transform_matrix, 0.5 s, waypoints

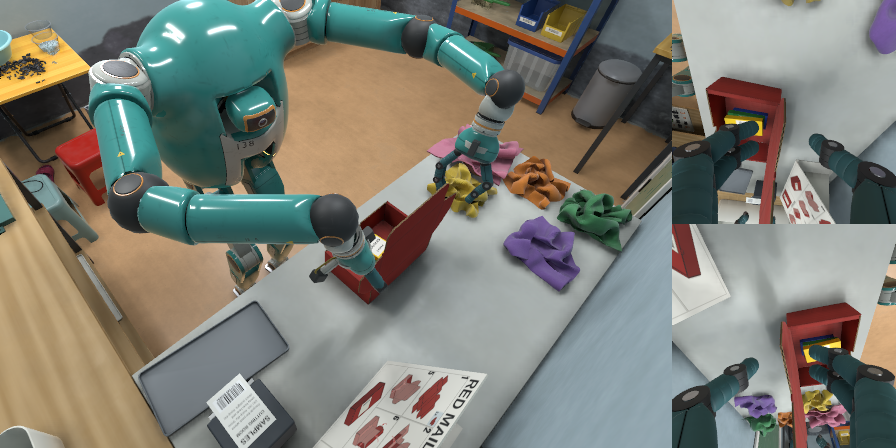R 608 -114 990, 6 33 -94, -99 17 0, 52, tips 0 -35 145, 12 34 146, -12 34 147. L 617 197 987, 4 -34 -94, 99 13 -1, 52, tips 0 35 145, 12 -34 147, -12 -34 147. Base. Camera 823 -435 1633, -41 45 -79, 72 69 2
right matrix: -0.158 -0.986 0.057 0.608 -0.927 0.168 0.334 -0.114 -0.339 0.000 -0.941 0.990; gripper: 0.052; thumb: 0.000 -0.035 0.145; index: 0.012 0.034 0.146; middle: -0.012 0.034 0.147
left matrix: -0.129 0.991 0.040 0.617 0.929 0.135 -0.344 0.197 -0.346 -0.007 -0.938 0.987; gripper: 0.052; thumb: 0.000 0.035 0.145; index: 0.012 -0.034 0.147; middle: -0.012 -0.034 0.147
base: 0.000 0.000 0.000

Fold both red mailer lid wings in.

right matrix: -0.159 -0.986 0.058 0.609 -0.927 0.169 0.334 -0.109 -0.339 -0.001 -0.941 0.977; gripper: 0.034; thumb: 0.000 -0.026 0.145; index: 0.012 0.024 0.147; middle: -0.012 0.024 0.147
left matrix: -0.137 0.990 0.042 0.617 0.927 0.143 -0.348 0.192 -0.350 -0.009 -0.937 0.975; gripper: 0.035; thumb: 0.000 0.027 0.145; index: 0.012 -0.025 0.147; middle: -0.012 -0.025 0.147
